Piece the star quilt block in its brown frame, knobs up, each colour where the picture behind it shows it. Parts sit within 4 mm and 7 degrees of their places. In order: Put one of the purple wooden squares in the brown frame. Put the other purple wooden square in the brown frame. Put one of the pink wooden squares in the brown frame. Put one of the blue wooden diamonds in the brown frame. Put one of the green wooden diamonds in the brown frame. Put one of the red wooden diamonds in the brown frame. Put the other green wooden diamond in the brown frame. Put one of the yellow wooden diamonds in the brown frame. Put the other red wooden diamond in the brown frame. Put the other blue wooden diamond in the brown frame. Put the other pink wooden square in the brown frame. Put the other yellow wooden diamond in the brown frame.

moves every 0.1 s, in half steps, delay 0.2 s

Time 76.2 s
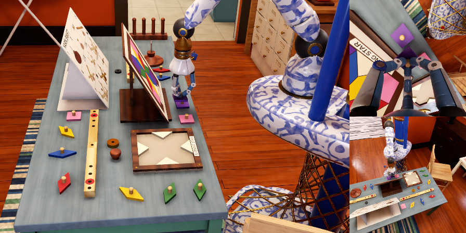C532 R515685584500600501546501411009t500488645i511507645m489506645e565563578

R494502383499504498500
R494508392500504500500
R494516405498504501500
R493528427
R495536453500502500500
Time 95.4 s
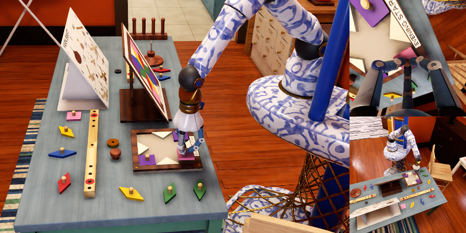C532 R520693510500600500554500416009t500486645i511506645m490506645e563574540

R496504500
hold
hold
R496506502
R497512504500498500500
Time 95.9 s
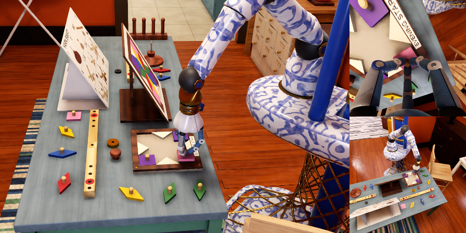C532 R520694510500600500554500416009t500486645i511506645m490506645e563575540

R499514503
R498516501
R499516498
R500516496
R498512496
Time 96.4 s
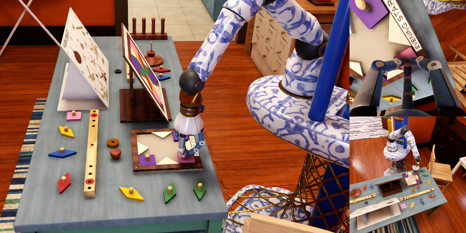C532 R521696511500600500555500417009t500486645i511506645m490506645e562575540

R496508497
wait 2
Rt500505498i495496497m505497497
Rt500502499i498499499m502499499
Rt500499500i501500500m499500500
Rt500499500i501501500m499501500
Rt500498500i502501500m498501500
Rt500498500i502501500m498501500
Rt500494500i506503500m494504500
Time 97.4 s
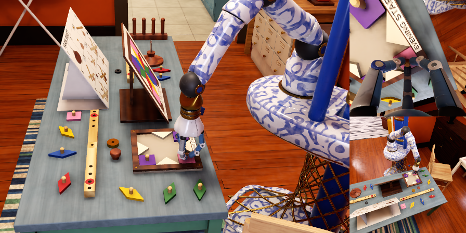C532 R521698510500600500555500416012t500485645i512507645m488506645e562576539

Rt500493501i507505501m492505501
Rt500493501i507504501
Ri505503501m495503501
R497502499i503502501
R497492499
R496478502
